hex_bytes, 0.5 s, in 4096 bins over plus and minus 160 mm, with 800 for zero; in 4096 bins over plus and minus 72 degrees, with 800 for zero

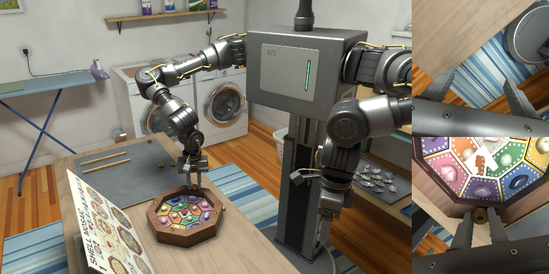R -76 690 941, 0 100 0, -100 0 -6, 24. L 271 549 565, -3 100 1, 42 0 91, 80. Base. Camera 763, -2 46 89, 100 5 0

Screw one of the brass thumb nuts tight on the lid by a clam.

8007FF804801802ABAA5780080080080080080044D800800800
